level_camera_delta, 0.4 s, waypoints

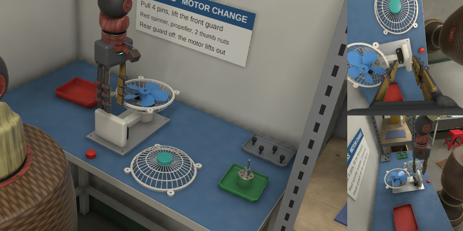R -113 620 1017, -1 100 -1, -68 -1 -73, 44. Base. Camera 1565, 5 54 84, 100 -9 0

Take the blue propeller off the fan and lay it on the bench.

R576493614501496500499 B500500500
